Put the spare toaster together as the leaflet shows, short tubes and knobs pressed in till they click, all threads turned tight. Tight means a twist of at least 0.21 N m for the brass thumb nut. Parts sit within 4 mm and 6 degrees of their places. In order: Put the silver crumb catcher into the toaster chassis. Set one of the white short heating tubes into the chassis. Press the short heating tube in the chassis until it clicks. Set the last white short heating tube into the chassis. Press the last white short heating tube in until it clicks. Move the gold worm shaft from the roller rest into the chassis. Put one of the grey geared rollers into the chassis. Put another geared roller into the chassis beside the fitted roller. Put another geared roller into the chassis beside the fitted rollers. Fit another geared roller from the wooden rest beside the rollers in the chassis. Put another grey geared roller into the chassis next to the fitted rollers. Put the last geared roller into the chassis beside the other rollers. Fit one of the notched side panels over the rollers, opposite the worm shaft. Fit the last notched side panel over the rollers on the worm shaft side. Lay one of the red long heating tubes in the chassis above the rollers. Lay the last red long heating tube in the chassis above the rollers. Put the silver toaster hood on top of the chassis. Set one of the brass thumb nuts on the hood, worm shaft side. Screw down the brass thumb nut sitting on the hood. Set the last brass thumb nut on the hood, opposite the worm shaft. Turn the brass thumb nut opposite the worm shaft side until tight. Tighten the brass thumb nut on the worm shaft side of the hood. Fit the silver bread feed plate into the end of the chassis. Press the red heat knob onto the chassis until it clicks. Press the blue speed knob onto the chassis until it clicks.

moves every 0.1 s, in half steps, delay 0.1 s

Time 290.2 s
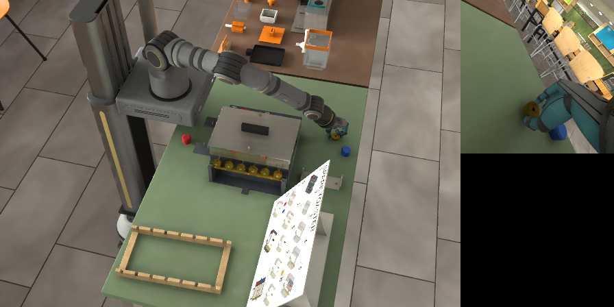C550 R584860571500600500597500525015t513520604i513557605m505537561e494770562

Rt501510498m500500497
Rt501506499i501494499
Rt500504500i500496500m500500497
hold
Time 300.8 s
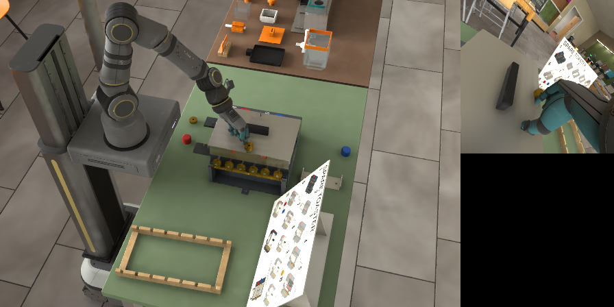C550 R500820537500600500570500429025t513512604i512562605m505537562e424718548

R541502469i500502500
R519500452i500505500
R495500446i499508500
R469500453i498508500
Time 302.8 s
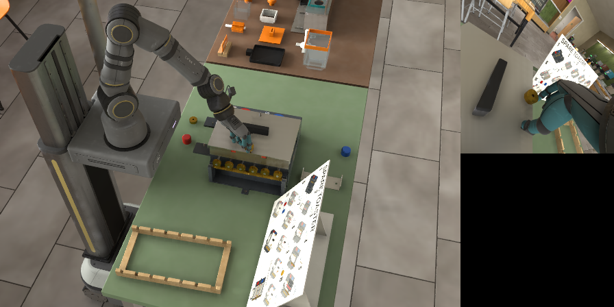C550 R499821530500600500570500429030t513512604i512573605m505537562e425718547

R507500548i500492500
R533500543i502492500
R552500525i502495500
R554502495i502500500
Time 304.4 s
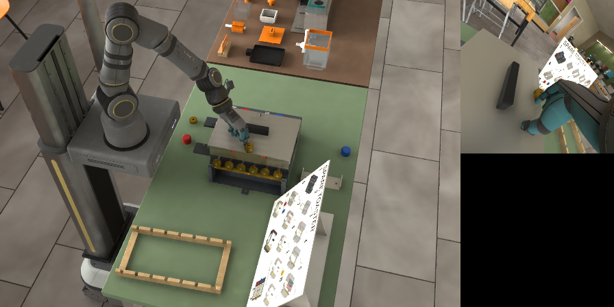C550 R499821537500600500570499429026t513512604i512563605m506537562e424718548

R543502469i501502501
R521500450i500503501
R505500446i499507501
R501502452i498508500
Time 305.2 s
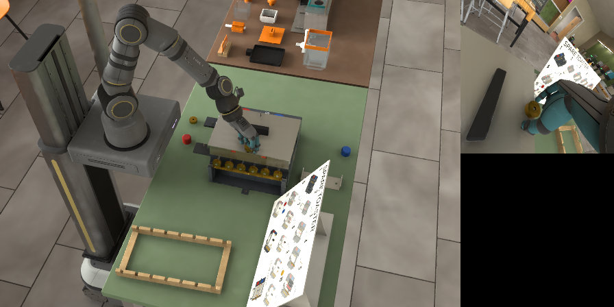C550 R506821529500600500570500429028t513512604i513569606m506537562e430719549

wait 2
R496498504
R488496508
R472496503
R458498499
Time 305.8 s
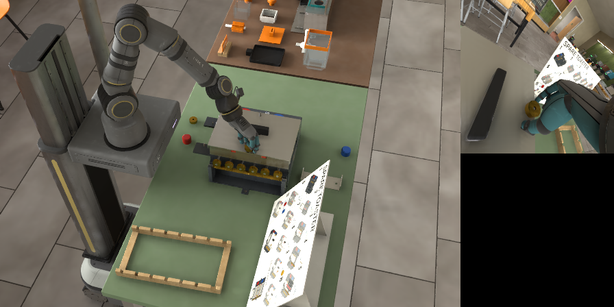C550 R506821529500600500570500429027t513512604i513567606m506537562e429719549

R450500505
R454500521i500496500
R471500539i500494500
R495500552500500502500i501493500
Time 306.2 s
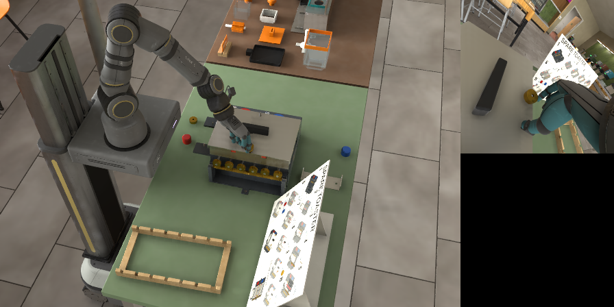C550 R499821530500600500570500429029t513512604i512571605m506537562e424718547

R523500546
R543500533i502497500
R552502505
R546502477i501502500
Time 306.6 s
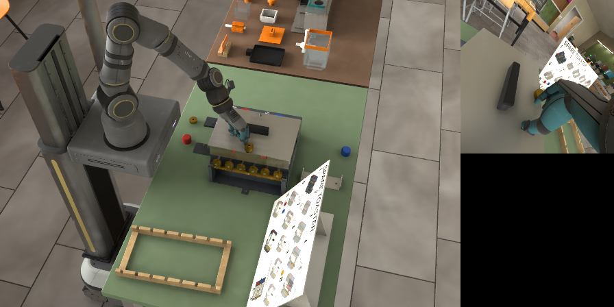C550 R500821538500600500570500429025t513512604i513563605m506537562e425718549

R527500456i500503500
R505500446i499506500
R479500450i498507500
R455500461i498506500
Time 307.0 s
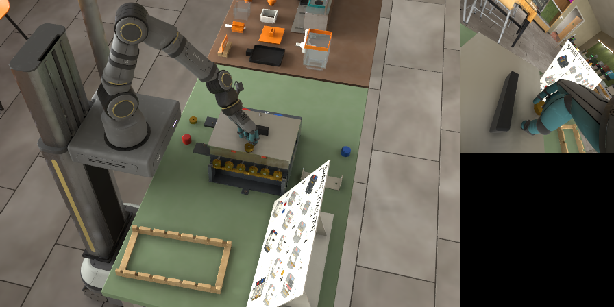C550 R506821534500600500571500429025t513512604i515563605m506537562e429719550

R446500489i497500500
R452500519i498497500
R473500540i499496500
R495500550i500495500
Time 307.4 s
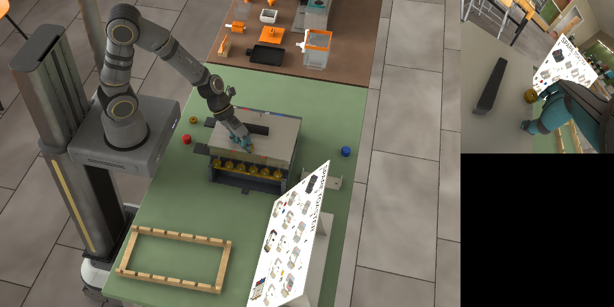C550 R498821531500600500570500429029t513512604i511571605m506537562e423717547

R523500544i501495500
R545500533i502496500
R558502507
R558502479i501502500
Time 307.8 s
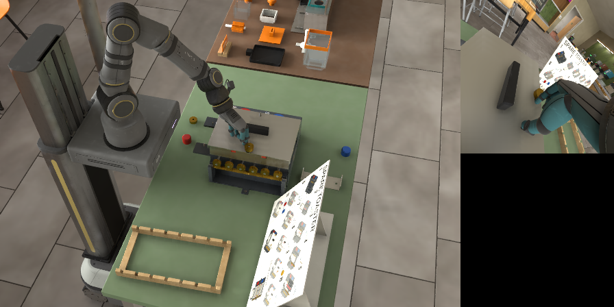C550 R500821537500600500570500429025t513512604i512563605m506537562e425718549

R539502451i500504500
R515502436i500504500
R501500446i500504501
hold
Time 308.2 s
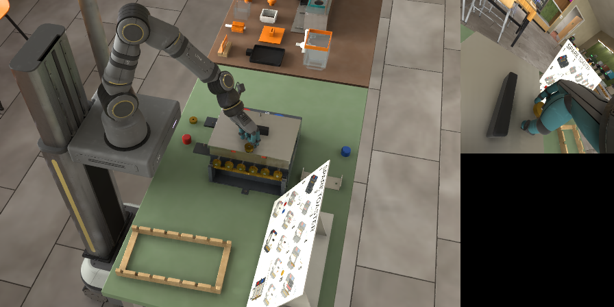C550 R507822533499600500570500429026t513512604i513565605m506537562e430720550

Ri500501500
Ri500499500
R500500498
hold
hold
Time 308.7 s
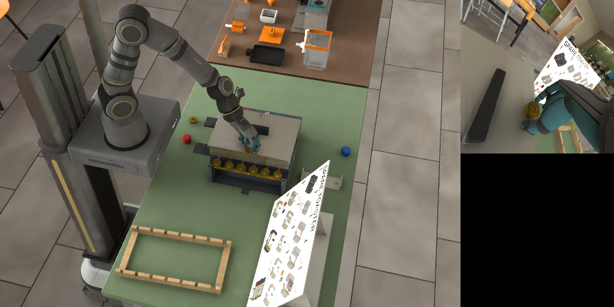C550 R506822529500600500570500429027t513512604i513567606m506537562e430720549

hold
R500502498
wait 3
Rt500503500i500497500
Rt500505500i500495500
Ri500495500
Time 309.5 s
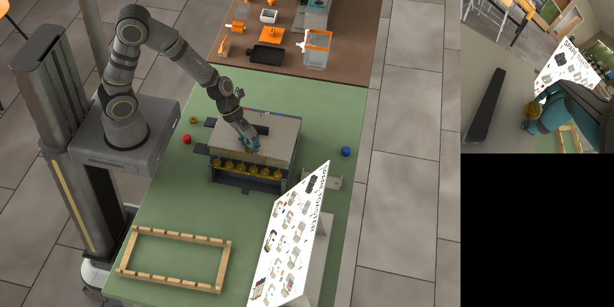C550 R506822528500600500570500429027t513512604i513566606m506537562e431720549

Rt500505500i500494500
Rt500504500i500494500
Rt500504500i500494500
Rt500504500i500499499
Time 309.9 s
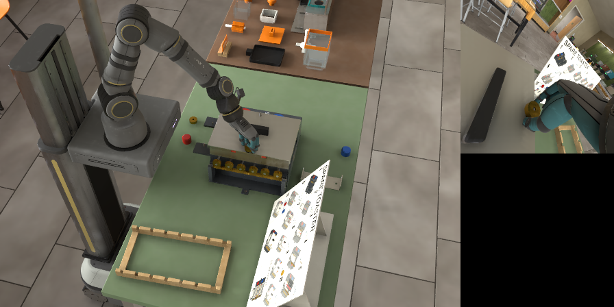C550 R506822528500600500570500429018t513518605i513560606m506537562e431720549

Rt500504500
Rt500504499i500492498
Rt501513496i502481495m500500498
Rt502522493i504472491m500500497
Rt503525491i505471489
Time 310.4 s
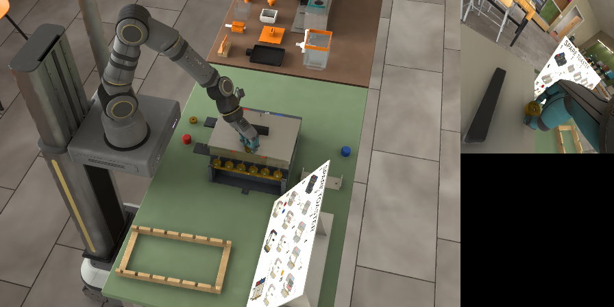C550 R506822528500600500570500429014t513521604i512559605m506537562e431720549

R500498502500504500500m500500497
R502498502500528500500m500500497
R502498502500556500500
R502498502500578498500m500500497
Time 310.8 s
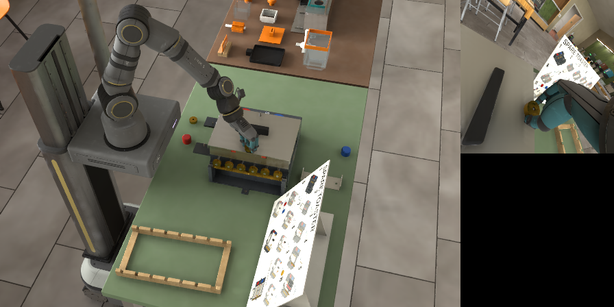C550 R506822528499600500567500426012t512522604i513557605m506537558e431720549

R502498502500588498500
R500498502500592500500
R500498502500592500500t505526490i504474489m500500498
R502498502500594500500
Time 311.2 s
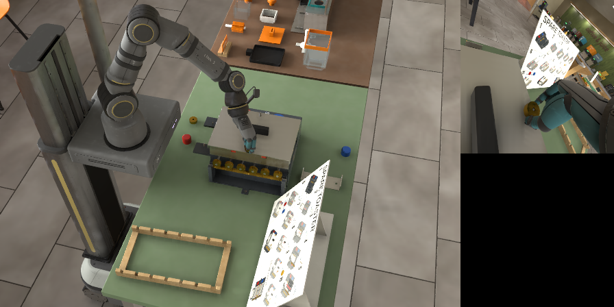C550 R506822528500600500522500402012t511521604i513556605m506537555e440724554

R502498500500594500500
R502498500500594500500t507525491m500501499
R502498500500592500500
R502498500500592500500t510525491m500501499
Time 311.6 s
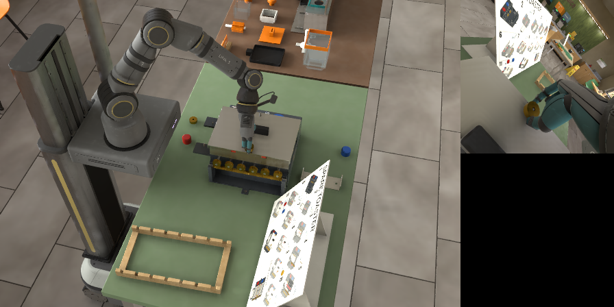C550 R506822528500600499476499403012t508522604i516556605m506537554e446729556

R502498498500592500500
R502498498500594498500
R504498498500594500500
R504498496500594500500t510526490
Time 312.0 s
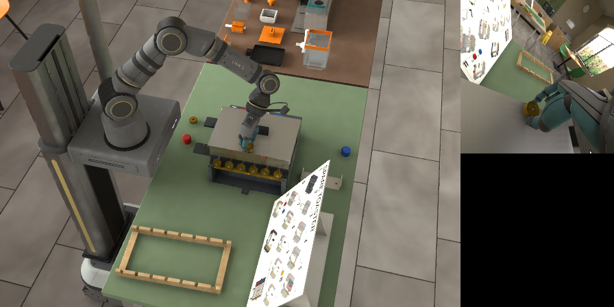C550 R506822529500600499431499427013t510522604i516556606m506538553e455736556

R502498496500592500500
R502498496500592498500
R502498494500592498500t511526490i501474489
R502498494500594500500
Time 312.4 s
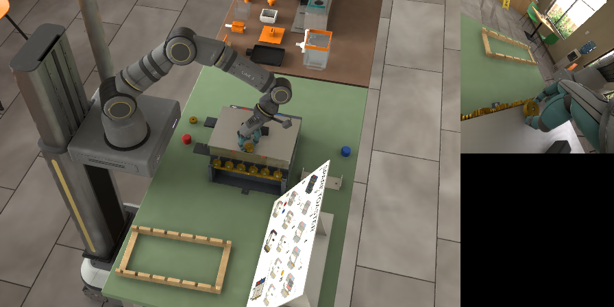C550 R506822529500600499404500471013t510522604i516556605m506538553e461743553

R500500494500594502500e520528486
R498500494500596502500i504476491e524544526
R498500492500590500500e527566563
R500498492500564498500e519560558
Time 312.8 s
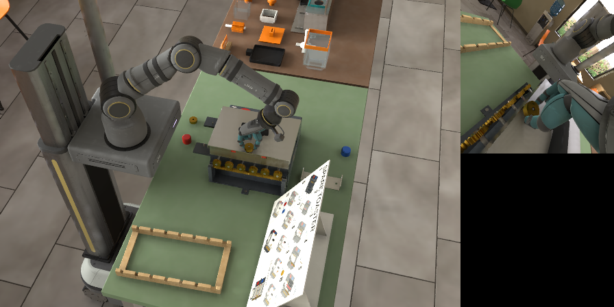C550 R506822529499600500404499529013t511520604i517555605m506538553e466750554

R500496490t512527490i498476489e511540536
Rt506525491
hold
hold
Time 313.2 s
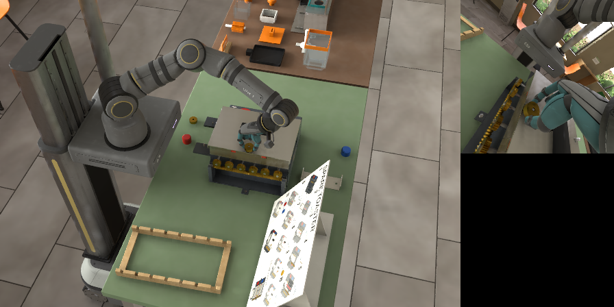C550 R506822529500600500412500548013t511521604i516555605m506538553e467755558

hold
R500498498500502500500t503513497i501487496
Rt501500500i501500500
Rt500499500i500501500
Rt501498500i500501500
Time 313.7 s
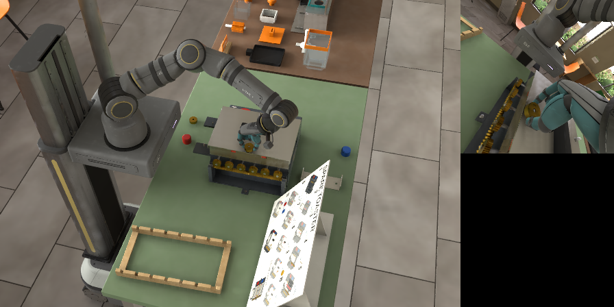C550 R506822528500600500413500549015t509520604i515557606m506538553e467755558

Rt501498500i500501500
Rt500498500i500502500
Rt501494500i499507500m500499504
Rt502495500m500498506
Rt503497500i498505499m500498506
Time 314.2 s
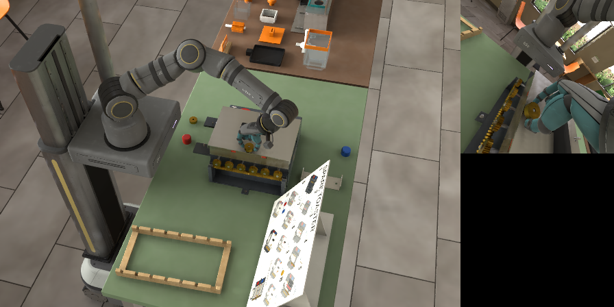C550 R506822528500600500413500549021t510516604i515562606m506537555e467755558

Rm500500505
R502500498500476500500m500501504
R502500498500432498500
R502500500500392498500
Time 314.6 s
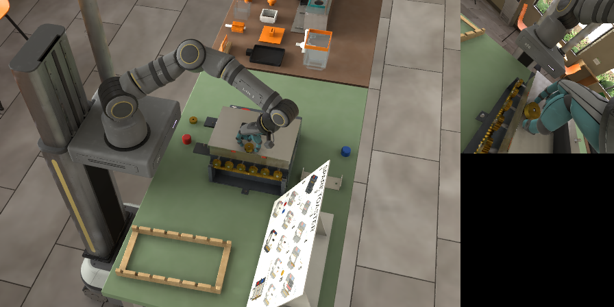C550 R507822528500600500410500543024t512514604i513565605m506537561e467755558

R502498500500368500500
R500498500498360500500
R500496498498356500500
R500498498498356500500e429452575
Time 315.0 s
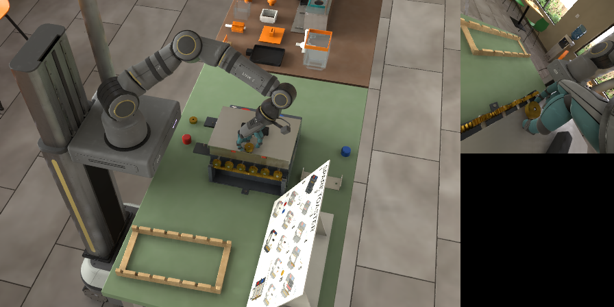C550 R507822528501600500404501473025t512514604i513565605m506537562e463753566

R500498498498354502500
R500498498498354502500
R498498500500354502500
R498500500500380500500
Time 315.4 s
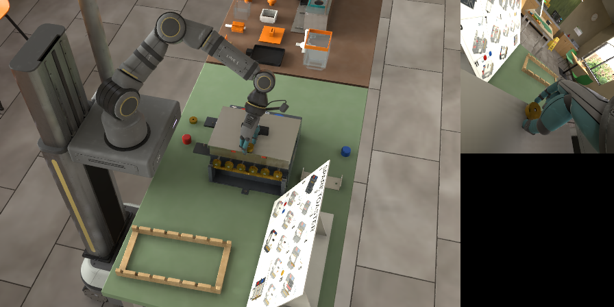C550 R507822528500600500463500407025t512514604i513565605m506537562e448741578

R498500502500424500500
hold
hold
hold
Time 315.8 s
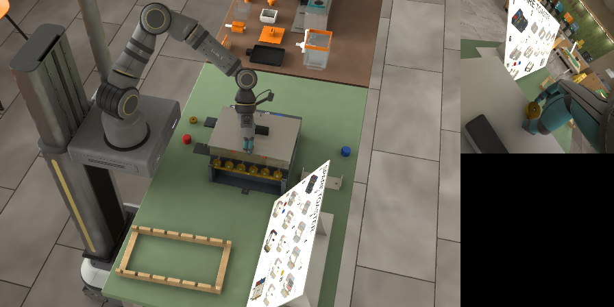C550 R507822529500600500496500400025t512514604i513565605m506537562e441736578

hold
R500500496500500500500
hold
Rt501505501i500496501
R500500498
Ri500496500
Rt500505500i500494500
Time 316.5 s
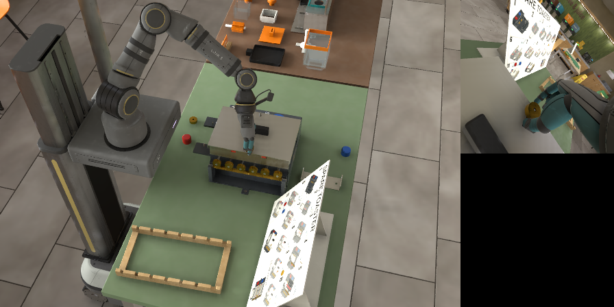C550 R507822528500600500496500400020t513517605i513562606m506537562e441736578

Rt500505500i500494500
Rt500506500i500499500
Rt500506498i500494498
Rt501516495i502484495m500500498
Rt502524491i503475491m500500497
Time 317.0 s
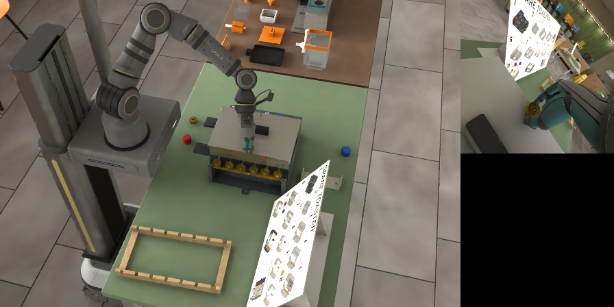C550 R507822529500600500496500400015t513521605i513559605m506537562e441736578

Rt502526490i504473490
R498498498500516500500t502526490m500500497
R498498498500542500500
R500498498500568500500t501523492i501477491m500500497
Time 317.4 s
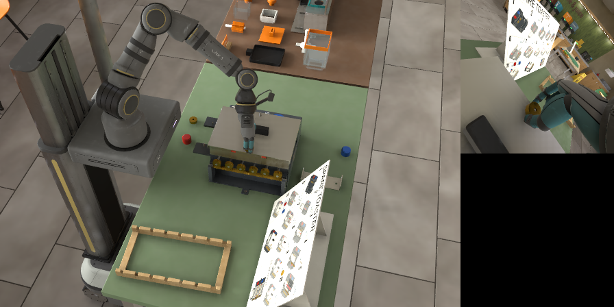C550 R507822529500600500488500401012t513523604i517557605m506537558e443737578

R500498498500582500500t502525490i500475489
R498498498502588500500t504523492i499478492m500500497
R496498500502590500500t507524491i500476490
R494498500502590500500t509525490i502475490m500500498
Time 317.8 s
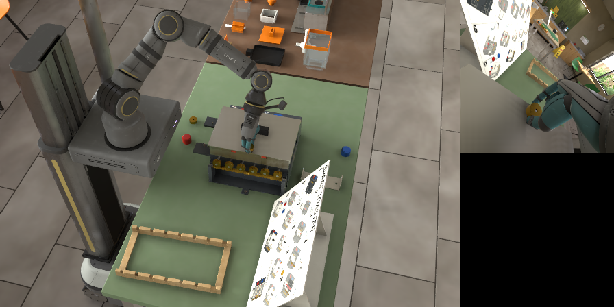C550 R508822528501600500444500417011t509523604i514557605m506537555e452745577

R494498502502590502500m500501498
R494498504502580502500i503476490
R498498502500488500500
R498498500
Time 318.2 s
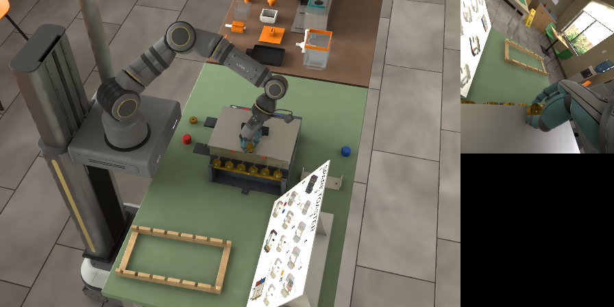C550 R508822528501600500416501445009t511524604i520554605m506538553e458750573

hold
Rt503523491i492486493
R494496496500496500500
R496498498500500500500
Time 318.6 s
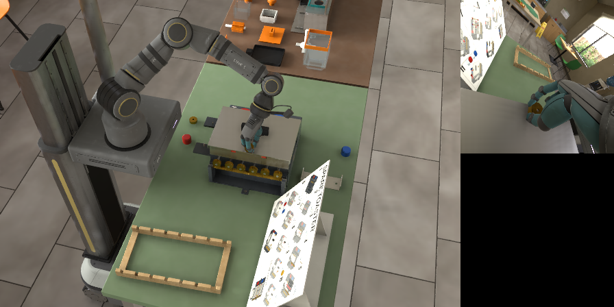C550 R509822528501600500428501430003t511526603i521547603m506538553e456748575

Rt505523491i497485493
hold
Rt505523491i499483492
Rt501516493i503483492
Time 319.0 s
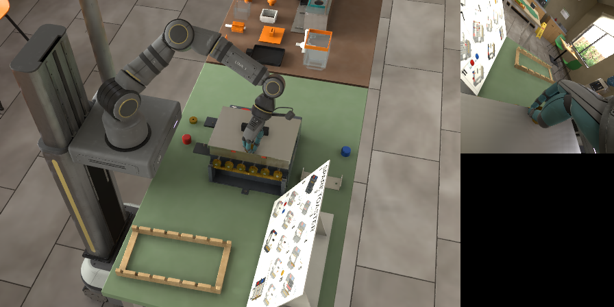C550 R509822526502600499428501431000t516536601i515545602m506538553e456748574

hold
Rt498514494
Rt498514493
Rt499512494i503486493
Rt498501498i501496498m500500502
Rt496484503i499513503m500499506
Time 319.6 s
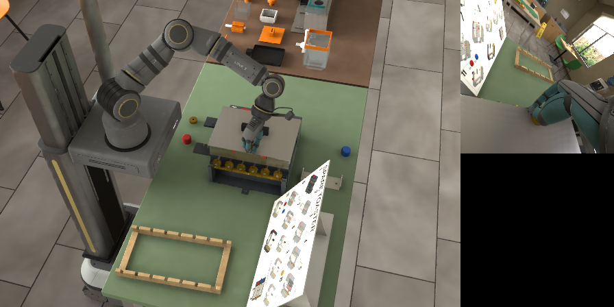C550 R509822526502600499428501431000t517538601i514544602m506538553e456748574

Rt496475503i498522504
Rt496477503i497525503m499500505
Ri497525502m499500505
Rt499495500i497514499
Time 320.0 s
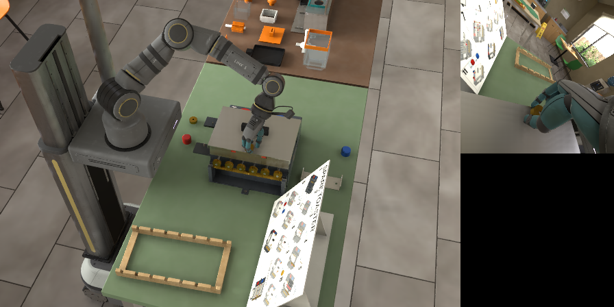C550 R508822528501600500428501430023t513515604i513563606m505537559e456748575

Ri500501500
R502492498t500498500i500498500
R498470496i501497500
R496438496
